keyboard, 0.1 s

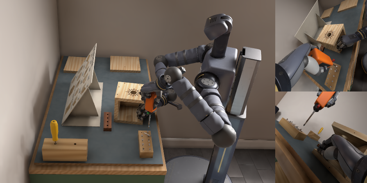R 104 1054 1341, -58 66 -48, -50 -75 -43, 0, tips 14 52 121, 22 57 126, 3 55 127, -12 50 122, -28 49 109. L 124 856 1212, 1 100 2, 77 0 -64, 36, tips 15 -19 124, 23 -70 125, 6 -70 125, -10 -43 56, -22 -42 51. Base. Camera 1093, 4 55 83, 100 -8 0

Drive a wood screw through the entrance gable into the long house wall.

L> f1 x15
